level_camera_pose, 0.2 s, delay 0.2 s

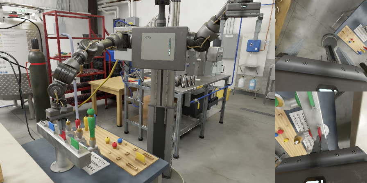R -356 426 829, 0 100 0, -69 0 -72, 4. L 391 -16 773, 0 100 0, -95 0 31, 110. Base. Camera 655, 0 26 97, 100 -1 0
R411606457500600500431500428004 L598496443500600500405500531110 B500500500

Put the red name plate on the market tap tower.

R411608457500600500431500428000
